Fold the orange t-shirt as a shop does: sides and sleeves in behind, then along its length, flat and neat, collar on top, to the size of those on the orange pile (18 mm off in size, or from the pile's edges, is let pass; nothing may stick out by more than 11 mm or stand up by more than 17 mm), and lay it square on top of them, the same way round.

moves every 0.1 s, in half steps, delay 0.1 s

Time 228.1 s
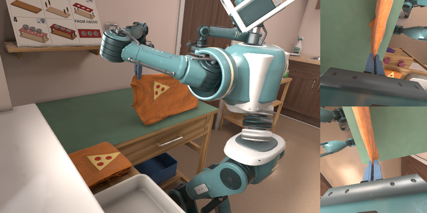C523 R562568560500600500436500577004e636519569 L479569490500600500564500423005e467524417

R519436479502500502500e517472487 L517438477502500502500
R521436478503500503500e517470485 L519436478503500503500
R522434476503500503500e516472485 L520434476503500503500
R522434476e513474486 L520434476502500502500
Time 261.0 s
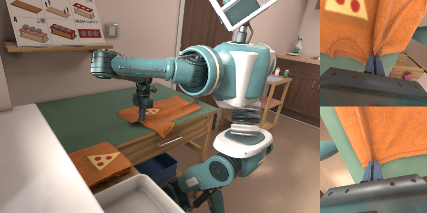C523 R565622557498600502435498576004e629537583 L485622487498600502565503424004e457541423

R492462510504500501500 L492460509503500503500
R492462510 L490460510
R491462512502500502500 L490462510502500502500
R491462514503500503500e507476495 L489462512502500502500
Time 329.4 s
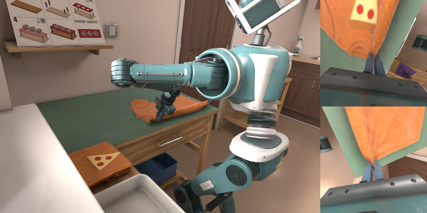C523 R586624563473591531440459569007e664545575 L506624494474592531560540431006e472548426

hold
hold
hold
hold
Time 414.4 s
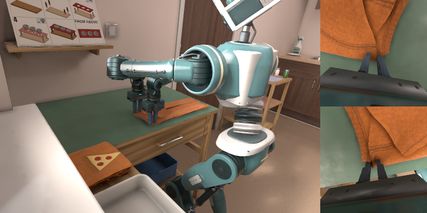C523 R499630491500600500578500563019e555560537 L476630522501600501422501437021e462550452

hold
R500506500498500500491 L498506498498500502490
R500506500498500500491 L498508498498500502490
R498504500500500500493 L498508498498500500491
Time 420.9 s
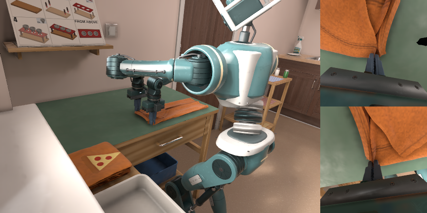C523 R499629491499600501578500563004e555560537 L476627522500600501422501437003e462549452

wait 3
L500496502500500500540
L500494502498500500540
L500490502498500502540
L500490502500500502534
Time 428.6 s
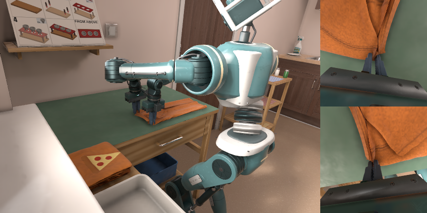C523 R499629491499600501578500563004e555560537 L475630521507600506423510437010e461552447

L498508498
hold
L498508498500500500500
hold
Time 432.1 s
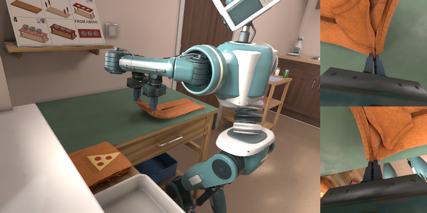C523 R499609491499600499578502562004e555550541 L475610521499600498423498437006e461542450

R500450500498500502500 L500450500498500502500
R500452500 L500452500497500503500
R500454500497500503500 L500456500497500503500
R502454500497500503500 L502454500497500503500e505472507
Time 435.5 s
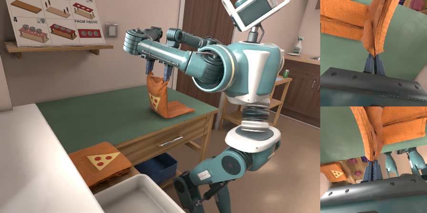C523 R513574503489599490577514562004e572535558 L489576533489599491423486438006e478526465

hold
hold
hold
hold
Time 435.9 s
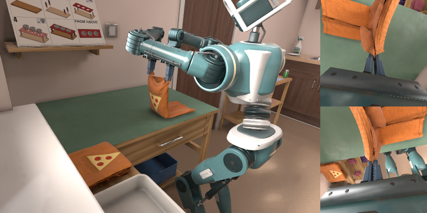C523 R515574503489599491577514562004e573535559 L491576534489599491423486438006e479526466

hold
hold
hold
hold
R505506505498500502500 L505504505498500502500
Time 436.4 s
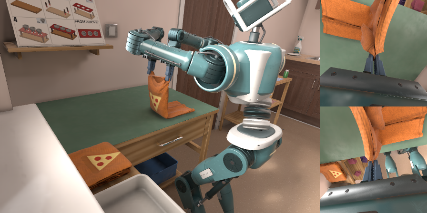C523 R515574503489599491577514562004e573535559 L491576534489599491423486438006e479526466

R510512510497500505500 L510510510497500505500
R519518518494500509500 L517518518494500509500
R522522521492500510500 L522522521492500510500
R524524523492500510500 L526524524492500510500
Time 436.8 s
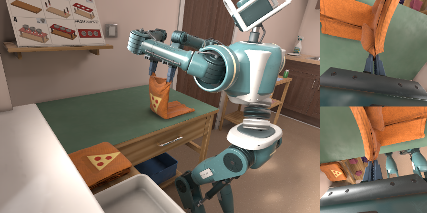C523 R518577506485598487576520562004e576537564 L493579536485598488424480438006e480526470

R524524523492500510500 L526526524492500510500
R524524523492500510500 L524526523491500512500
R522524523492500510500 L522524523491500512500
R519520518492500509500 L518518520494500509500
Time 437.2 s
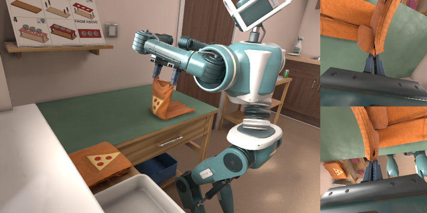C523 R523582511477596481574529560004e584544574 L498584541477595481426470440006e484527480

R514514511495500505500 L514514513497500505500
R507506506497500503500 L509508506
hold
hold
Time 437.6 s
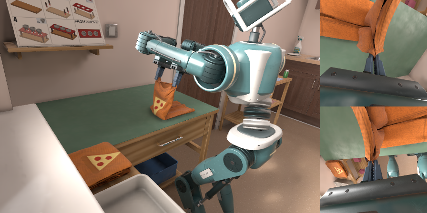C523 R525584513474594478573534559004e589548579 L501586544473594479427466441006e487528486

R500500500
hold
hold
L500500500498500502500
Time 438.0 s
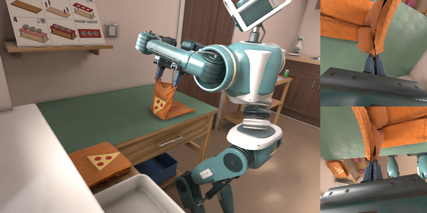C523 R525584513474594478573534559004e589548579 L501586544474594479427466441006e487528486

hold
hold
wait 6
R497498497502498498500 L495494497502498498500
R493496492505496497500 L488490491503496497500
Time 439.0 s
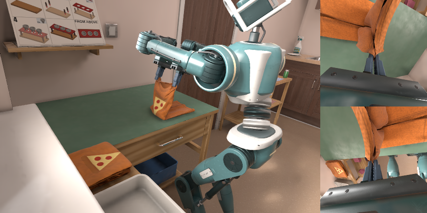C523 R525584513474594478573534559004e589548579 L501586544473594478427465441006e488528487

R490496488505494495500 L483484484506494493500
R487494485508492493500 L478480479508492491500
R483492484510490490500 L472478476508490490500e478490450
R481492482511488488500 L467478471511488488500e479488446
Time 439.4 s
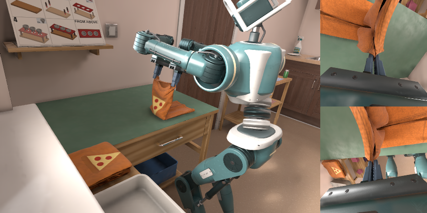C523 R523583511478596481572529563004e585546575 L498583541478596481428471436006e484527481

R483494482511488488500 L466480470511488488500e478498442
R483496482513488488500 L468486469511488488500e478506440
R483498484513484488500 L466492468511486488500
R483500486512482490500 L464496466512484490500
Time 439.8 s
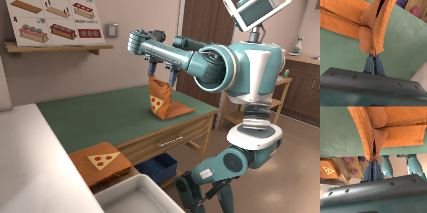C523 R519582507488599488568517571004e577541566 L491579535488598487432482429006e480527469

R482502488512482490500 L465500464512482490500
R484502488512482490500 L466502466512480490500
R488500491512482492500 L473502472510482492500
R493500496510484494500 L481502482510484494500
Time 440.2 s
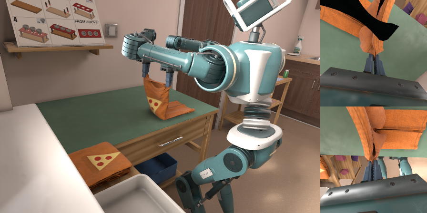C523 R516582505497600496559505581004e572538557 L483579527496600495441494419006e477529456

R498502500505490497500 L490506492505490497500
R500502500502494498500 L495510497502494498500
R500502500 L496516499
R500502500500498500500 L497520497500498500500
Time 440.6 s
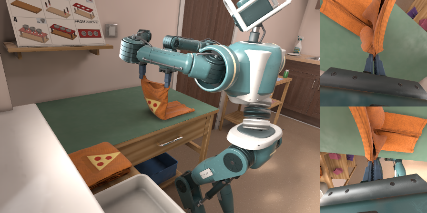C523 R515582504500600500552500585004e570537553 L481580525500600499448499415006e476531451

R500502500500498500500 L498522498
R500502502500498500500 L498518500500498500500
L500514500
L500510500
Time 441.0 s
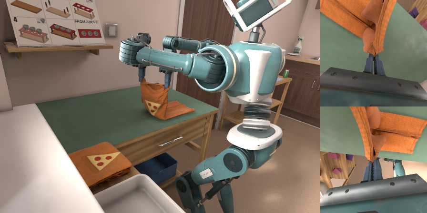C523 R515583504500600500551500586004e570537553 L480584524500600499449499414006e475533450

L500506500
hold
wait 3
R502500500 L502500502 B500501500
R505500503 L503500505 B500503500
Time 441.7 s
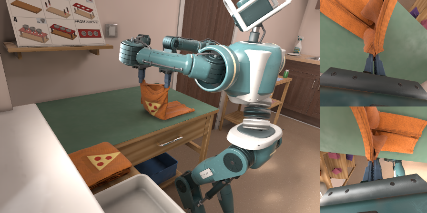C523 R515583504500600500551500586004e570537553 L480586524500600499449499414006e475534450

R507500506 L507500508 B500505500
R508500510 L509500508 B499506500
R510500510 L512500511e502492511 B499507500
R514500513 L514500513 B499509500
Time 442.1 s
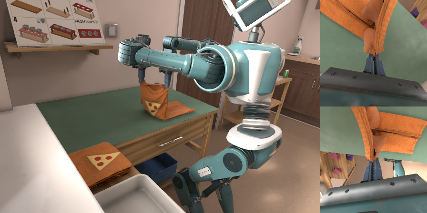C523 R514583504500600500551500586004e570537554 L480586524500600499449499414006e474534450

R515500516 L515500516 B499511500
R517500518 L515500516 B499512500
R519500518e512494521 L519500518 B499513500
R521500519 L520500521 B499514499
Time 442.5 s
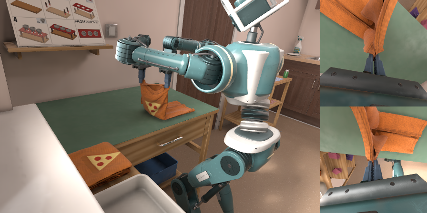C523 R515583504500600500551500586004e569538555 L480586524500600499449499414006e472532450

R520500521 L522500521 B499515499
R522500521 L522500521 B499515500
R524500523 L524500523 B499516500
R524500523 L524500523 B499516500
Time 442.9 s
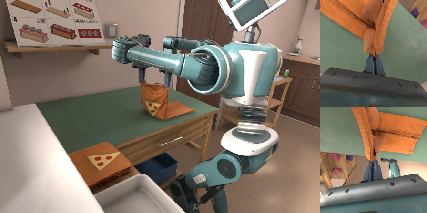C523 R515583504500600500551500586004e568538556 L480586525500600499449499414006e468532451

R524500523 L524500523 B498517500
R524500523 L524500523 B498517500
R524500523 L524500523 B499517500
R524500523 L524500523 B499516500
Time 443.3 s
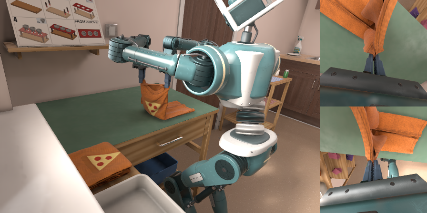C523 R515583504500600500551500586004e567538557 L480586524500600499449499414006e464532452

R523500525 L524500523e509490524 B499516500
R524500523 L522498521 B498516499
R522500521 L520498521 B499515499
R519500518 L520502521 B499514500
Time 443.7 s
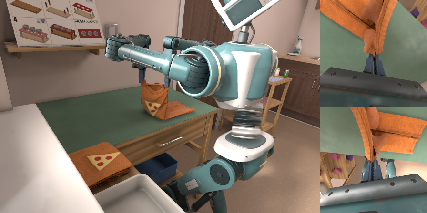C523 R515583505500600500551500586004e567539557 L480586525500600499449499414006e461531453

R517500518 L519502518 B499513500
R517500518 L517500516 B499512500
R515498516 L516498514 B499510500
R514500513 L514500513 B499509500
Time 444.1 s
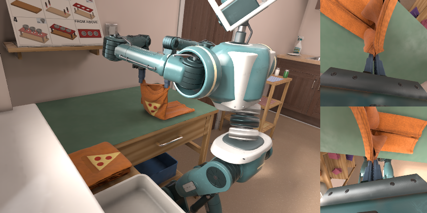C523 R515583505500600500551500586004e567539557 L480586525500600499449499414006e459531454

R510500510 L510500510 B499507500
R509500508 L509500508 B500506500
R507500506 L507500508 B500505500
R503500505
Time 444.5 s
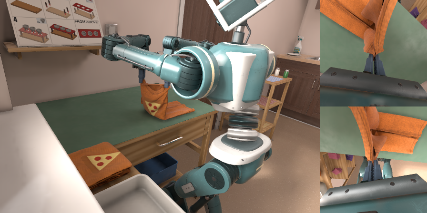C523 R515583505500600500551500586004e567540556 L480586525500600499449499414006e457531454

hold
hold
R502500500
L500500500
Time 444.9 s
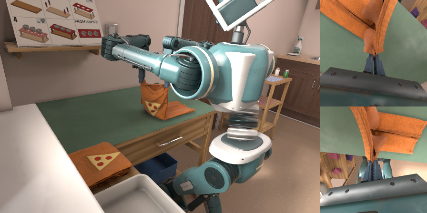C523 R515583505500600500551500586004e567540556 L480586525500600499449499414006e457531454

hold
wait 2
R495500497500504500500 L498500502500504500500
R490500492500510502500 L498500502500510500500
R483502486498514502500 L497502503498516502500
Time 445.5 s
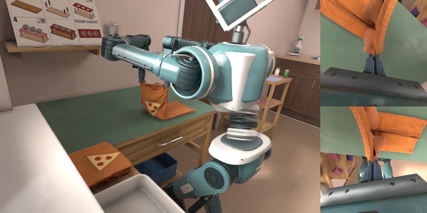C523 R514583504500600500553500585004e567540556 L480586525500600499447499415006e457531454

R477506483498518502500 L497504505498520502500
R470510477498526502500 L494506507498524502500
R465514474497530503500 L494508507497528503500
R465516474495532503500 L497510503497532503500
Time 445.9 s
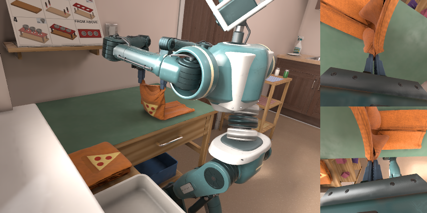C523 R509584500498600498566502575004e563540553 L479587526498600498435497424006e458532456

R467520474495530505500 L496514501497530503500
R465524472495520505500 L491518496497520503500
R465528472497508505500 L486524491495508505500
R467536474496500507500 L475534482495502505500
